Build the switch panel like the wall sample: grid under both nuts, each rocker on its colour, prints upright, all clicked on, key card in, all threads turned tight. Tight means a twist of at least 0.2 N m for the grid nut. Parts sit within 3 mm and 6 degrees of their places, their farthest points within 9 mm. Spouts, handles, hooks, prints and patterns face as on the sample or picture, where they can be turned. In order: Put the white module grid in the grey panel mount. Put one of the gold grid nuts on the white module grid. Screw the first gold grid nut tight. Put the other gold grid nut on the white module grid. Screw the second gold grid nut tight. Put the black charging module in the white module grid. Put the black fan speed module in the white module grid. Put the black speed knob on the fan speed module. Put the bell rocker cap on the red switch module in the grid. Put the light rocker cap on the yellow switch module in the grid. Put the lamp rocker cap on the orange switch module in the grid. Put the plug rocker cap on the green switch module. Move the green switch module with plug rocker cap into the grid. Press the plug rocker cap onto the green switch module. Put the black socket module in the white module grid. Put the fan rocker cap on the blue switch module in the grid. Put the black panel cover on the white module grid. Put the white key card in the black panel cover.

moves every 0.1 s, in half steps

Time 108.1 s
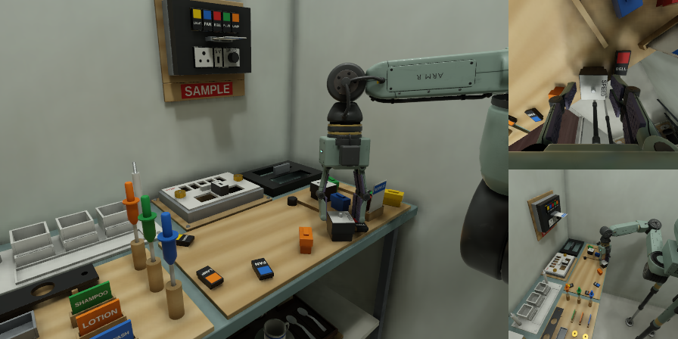C519 R546572390500599486600500500057e629507363

hold
hold
hold
hold
hold
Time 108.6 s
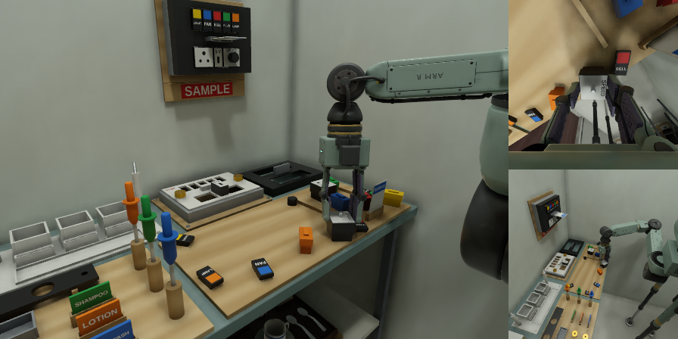C519 R546572390500599486600500500044e629507363

hold
hold
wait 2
R493484504500492500500
R480464514500480500500
R456438533501452497500
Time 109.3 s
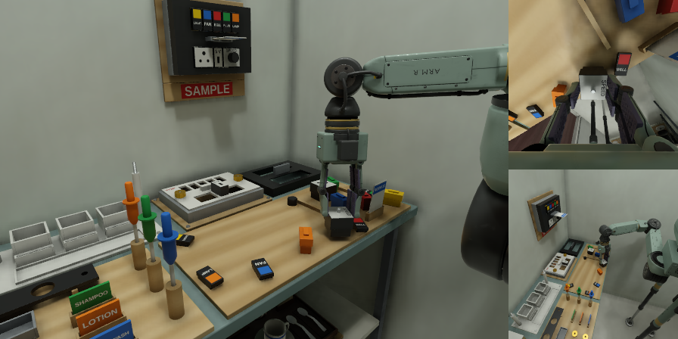C519 R544569391501599486600500507044e627506365

R433424551502426496500
R416438563502408496500
R411464569502400496500
R409486570503396498500
R410498567505396497500
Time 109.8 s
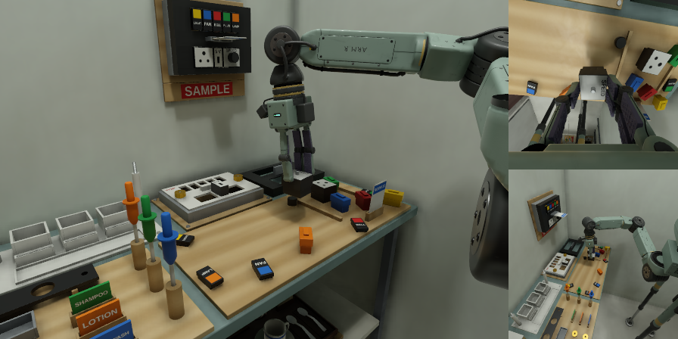C519 R523555408513599493562497579044e600505383

R409502570506394499500
R409502570507396500500
R411502569505396501500
R414502567505398501500
R424500561506408503500
